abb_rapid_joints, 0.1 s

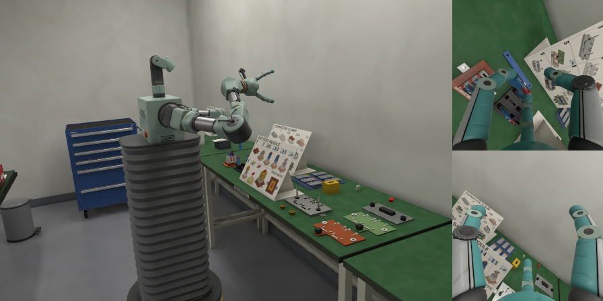R joints 72 66 -34 141 -154 78 -59, 504 -242 1388, 94 32 -7, 33 -94 3, 142, tips 0 -82 147, 71 41 147, -71 41 147. L joints 68 59 -75 86 72 -59 -128, 658 419 998, 64 1 -77, 77 0 64, 53, tips 0 40 146, 27 -15 151, -28 -16 152. Torso joints 458. Base. Camera -335 -1757 1504, 36 90 -24, 92 -39 -6
T_ROB_R: MoveAbsJ [72.2,66.1,-34.3,140.7,-154.4,78.1,-58.9], vmax, fine, tool0;
T_ROB_R: g_MoveTo 142.1;
T_ROB_R: Set_thumb [0.0,-81.8,146.7];
T_ROB_R: Set_index [70.7,40.8,146.7];
T_ROB_R: Set_middle [-70.7,40.8,146.7];
T_ROB_L: MoveAbsJ [68.2,58.8,-75.4,86.3,72.5,-58.8,-128.5], vmax, fine, tool0;
T_ROB_L: g_MoveTo 52.7;
T_ROB_L: Set_thumb [0.0,39.8,146.5];
T_ROB_L: Set_index [27.4,-15.4,151.4];
T_ROB_L: Set_middle [-27.5,-16.0,151.6];
Set_torso [457.9];
Set_base [0.0,0.0,0.0];

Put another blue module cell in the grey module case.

T_ROB_R: MoveAbsJ [72.1,66.0,-34.4,140.6,-154.4,78.0,-59.0], vmax, fine, tool0;
T_ROB_L: MoveAbsJ [67.2,64.0,-75.3,91.2,73.3,-58.6,-128.1], vmax, fine, tool0;
T_ROB_L: g_MoveTo 48.9;
T_ROB_L: Set_thumb [0.0,40.5,147.2];
T_ROB_L: Set_index [24.6,-14.6,150.9];
T_ROB_L: Set_middle [-24.7,-14.6,150.8];
